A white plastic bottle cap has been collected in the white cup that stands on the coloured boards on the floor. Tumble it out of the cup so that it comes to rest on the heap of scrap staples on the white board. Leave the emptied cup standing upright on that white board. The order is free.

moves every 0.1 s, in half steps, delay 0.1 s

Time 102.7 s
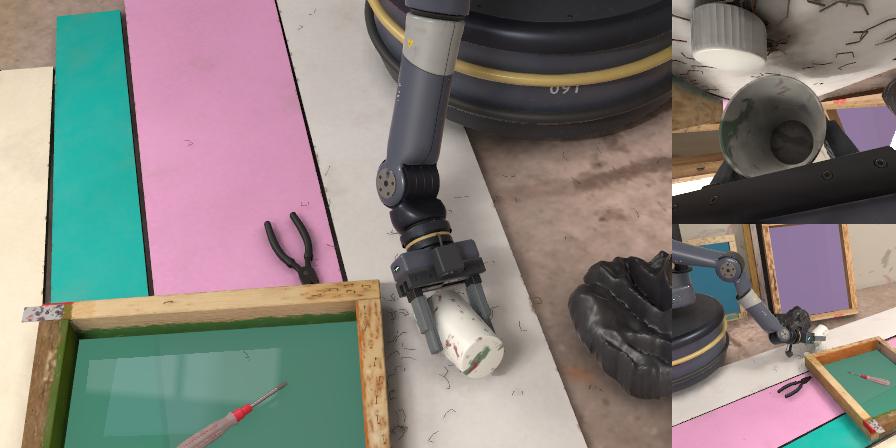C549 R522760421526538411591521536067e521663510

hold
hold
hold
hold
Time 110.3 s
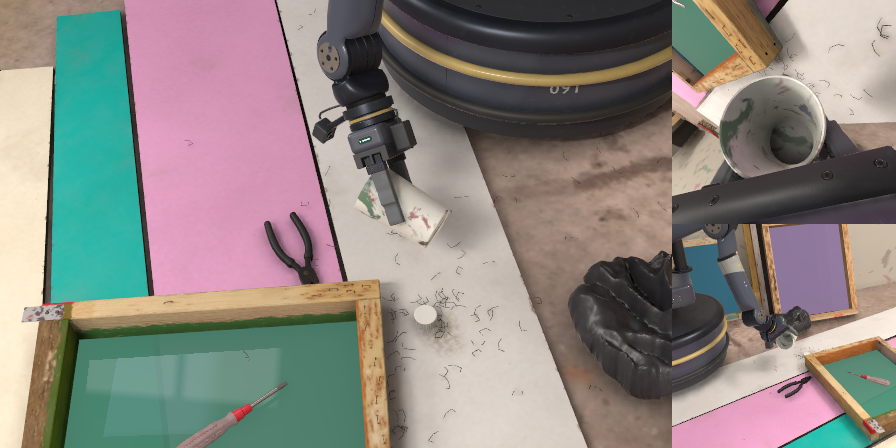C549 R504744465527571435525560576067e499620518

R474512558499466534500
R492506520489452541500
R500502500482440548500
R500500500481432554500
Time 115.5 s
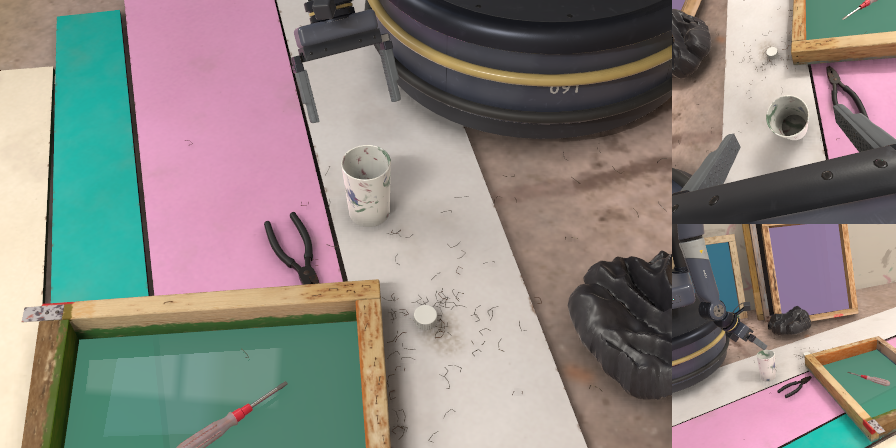C549 R490730500519577439405500470110e483601541

hold
hold
hold
hold
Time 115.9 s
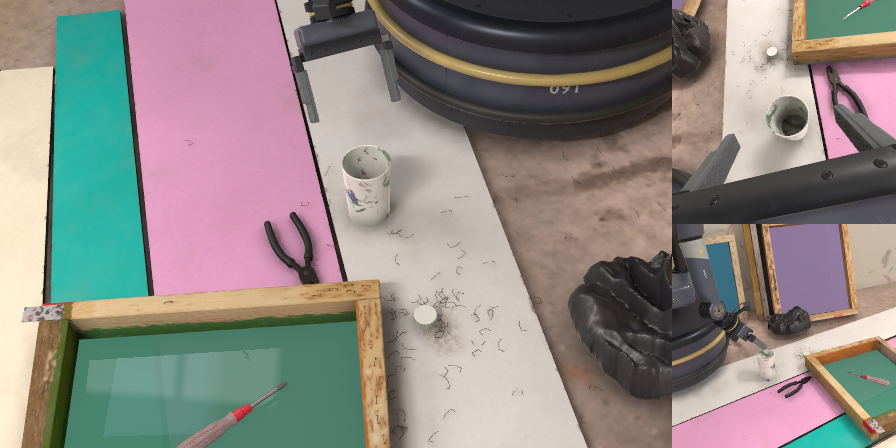C549 R490730500519577439405500470110e483601541

hold
hold
hold
hold
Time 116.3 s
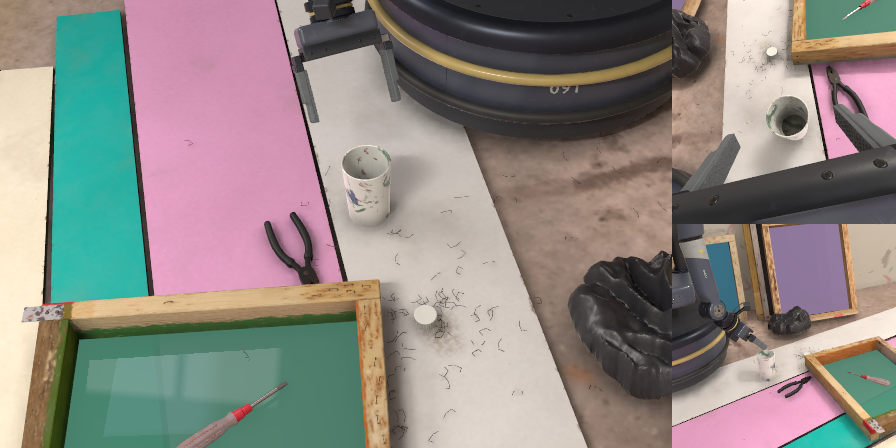C549 R490730500519577439405500470110e483601541

hold
hold
hold
hold
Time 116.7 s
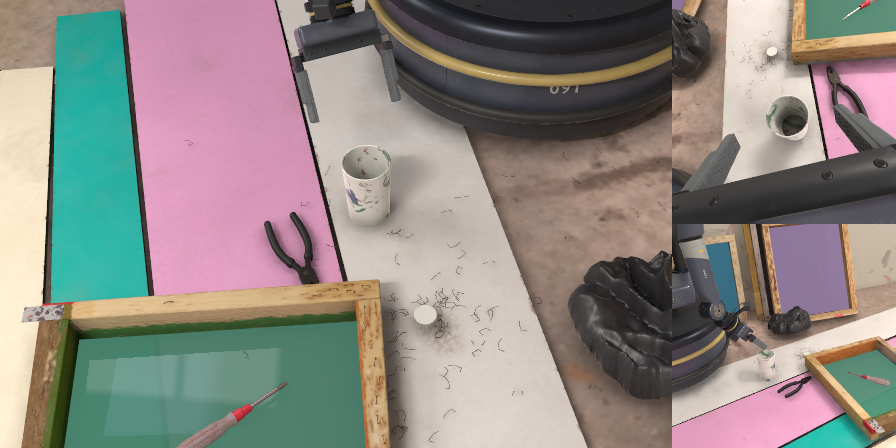C549 R490730500519577439405500470110e483601541

done
